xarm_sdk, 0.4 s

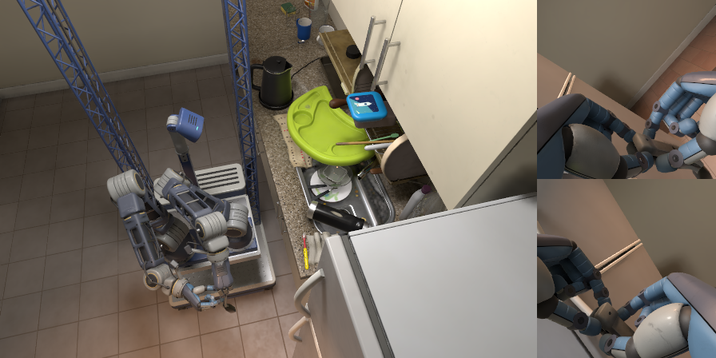R 579 48 1072, 1 100 -5, 99 -1 13, 10, tips 13 23 104, 13 56 105, 6 36 63, -9 34 55. L 577 61 1095, 20 1 -98, -98 -6 -20, 7, tips 14 -26 104, 13 -52 105, 5 -38 52, -8 -36 47. Camera 938 139 2238, -53 11 -84, 22 98 -1
right.set_servo_cartesian([579.1, 47.5, 1072.2, 111.9, -82.2, 157.7])
right.set_gripper_position(106)
right.move_thumb(12.7, 23.3, 104.4)
right.move_index(12.7, 55.7, 105.4)
right.move_middle(5.6, 36.3, 62.6)
right.move_ring(-8.6, 34.0, 55.5)
left.set_servo_cartesian([577.3, 61.4, 1095.0, -168.2, -0.4, -86.8])
left.set_gripper_position(69)
left.move_thumb(14.2, -25.7, 104.3)
left.move_index(13.3, -51.9, 105.1)
left.move_middle(5.5, -37.7, 51.9)
left.move_ring(-8.5, -36.4, 46.5)

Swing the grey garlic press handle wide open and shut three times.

right.set_servo_cartesian([580.1, 47.3, 1072.5, 114.5, -81.7, 156.6])
right.set_gripper_position(29)
right.move_thumb(12.7, 28.3, 104.5)
right.move_index(12.7, 50.7, 105.4)
right.move_middle(5.5, 36.4, 62.8)
right.move_ring(-8.6, 34.0, 55.6)
left.set_servo_cartesian([577.3, 61.4, 1095.5, -168.2, -0.4, -86.8])
left.set_gripper_position(0)
left.move_thumb(16.1, -40.3, 99.8)
left.move_index(15.2, -38.4, 99.7)
left.move_middle(5.5, -37.8, 51.9)
left.move_ring(-8.5, -36.5, 46.4)
